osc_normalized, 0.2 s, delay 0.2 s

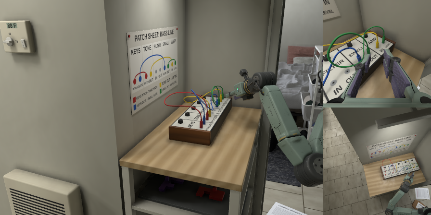R 611 142 119, 82 -33 -47, -37 -93 0, 31. Base. Camera -147 1173 484, 74 -59 -32, -63 -78 -3

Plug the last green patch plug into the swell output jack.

[-0.100, -0.015, 0.106, 0.067, 0.133, -0.094, -0.21, 0.000, 0.000, 0.000]
